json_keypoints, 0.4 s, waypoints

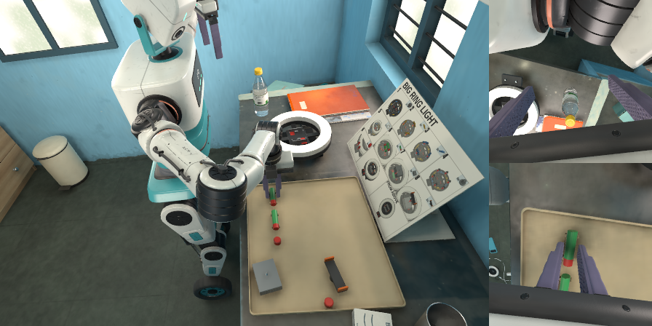R 333 -231 33, 0 0 -100, 100 -5 0, 24. L 184 223 342, 0 0 -100, -35 93 0, 128. Base. Camera 294 -822 789, -4 70 -71, 99 -6 -11
{"right": {"points": [333.4, -231.1, 152.9, 311.4, -230.1, 32.9, 355.1, -232.2, 32.8]}, "left": {"points": [183.9, 222.7, 461.9, 157.8, 292.0, 341.9, 210.3, 153.6, 341.9]}, "base": [0.0, 0.0, 0.000]}

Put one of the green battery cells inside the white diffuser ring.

{"right": {"points": [333.1, -231.2, 142.3, 323.1, -230.7, 22.4, 343.1, -231.6, 22.3]}, "left": {"points": [183.8, 222.6, 461.9, 157.7, 291.9, 341.9, 210.2, 153.5, 341.9]}, "base": [-0.1, -0.1, 0.000]}
